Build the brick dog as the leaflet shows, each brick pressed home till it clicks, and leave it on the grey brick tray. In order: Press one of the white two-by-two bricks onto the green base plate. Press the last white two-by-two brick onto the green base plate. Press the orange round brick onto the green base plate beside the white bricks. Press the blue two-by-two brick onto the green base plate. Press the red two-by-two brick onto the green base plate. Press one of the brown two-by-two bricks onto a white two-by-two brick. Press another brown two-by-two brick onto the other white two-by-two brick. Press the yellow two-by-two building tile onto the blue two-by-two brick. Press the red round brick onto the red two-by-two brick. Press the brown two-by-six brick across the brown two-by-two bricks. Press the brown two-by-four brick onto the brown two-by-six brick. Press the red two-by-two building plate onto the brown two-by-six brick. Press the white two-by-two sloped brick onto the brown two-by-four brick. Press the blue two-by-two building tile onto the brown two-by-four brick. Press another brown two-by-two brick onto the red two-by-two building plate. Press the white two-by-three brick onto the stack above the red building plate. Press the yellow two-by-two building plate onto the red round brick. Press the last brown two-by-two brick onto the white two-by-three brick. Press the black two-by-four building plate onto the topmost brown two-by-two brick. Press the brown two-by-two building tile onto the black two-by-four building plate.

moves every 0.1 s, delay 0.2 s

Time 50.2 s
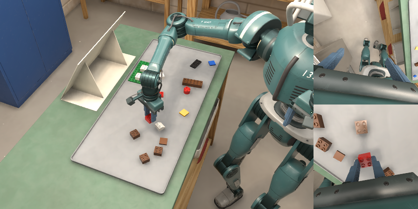C547 R495755465499600500434500575031e523688530 L600674374500600501444499583110e670622346

R494498555501493499500
R493498555500493500500
R494498555500493500500
R494498555500493500500
R493499556501492500500
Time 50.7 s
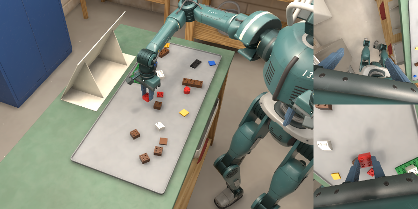C547 R491754494500600500425500566031e536681549 L600674374500600501444499583110e670622346

R493499556501492500500
R494499555500493500500
R494498554500493500500
R494498556501492500500
R494499556501492500500e513496509
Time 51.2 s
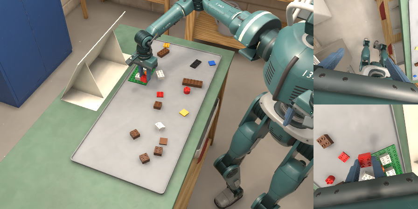C547 R488753524500600500416500555031e547674560 L600674374500600501444499583110e670622346

R494499555500492500500
R493500555500492500500
R494504553500493500500
R495512545500494500500
R496519534501494500500
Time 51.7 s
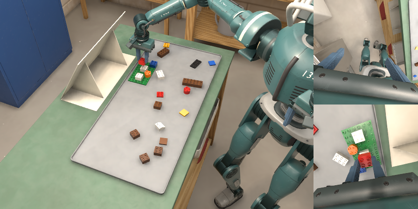C547 R484753554500600500409500542031e553671564 L600674374500600501444499583110e670623346

R497520518
R499518507
R500510501
hold
hold
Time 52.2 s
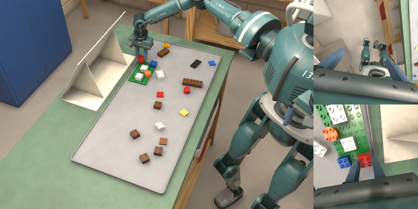C547 R483762566500600501407500536031e550673562 L600674374500600501444499583110e670623346

R500503500499499500500
R499506500
R499507500
R500504500
R500503501
R500503500
